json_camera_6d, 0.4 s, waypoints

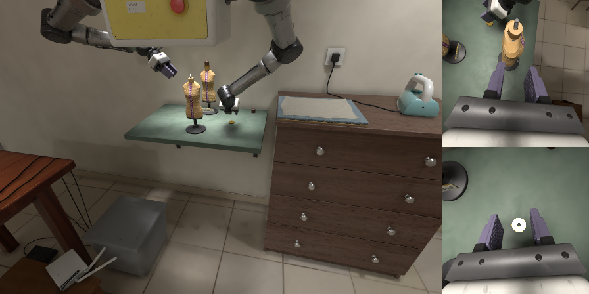R 59 -200 1198, 19 25 95, 97 10 -22, 47. L -234 -352 1041, 71 67 20, -25 51 -82, 35. Base. Camera 1340, -3 -86 -51
{"right": {"position": [0.059, -0.200, 1.198], "rotation": [0.155, -0.962, 0.226, 0.969, 0.103, -0.224], "gripper": 0.047}, "left": {"position": [-0.234, -0.352, 1.041], "rotation": [0.654, -0.536, -0.534, -0.253, 0.510, -0.822], "gripper": 0.035}, "base": [0.000, 0.000, 0.000]}

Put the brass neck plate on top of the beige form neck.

{"right": {"position": [0.062, -0.159, 1.230], "rotation": [0.156, -0.962, 0.226, 0.969, 0.104, -0.224], "gripper": 0.041}, "left": {"position": [-0.234, -0.352, 1.041], "rotation": [0.654, -0.536, -0.534, -0.253, 0.510, -0.822], "gripper": 0.035}, "base": [0.000, 0.000, 0.000]}
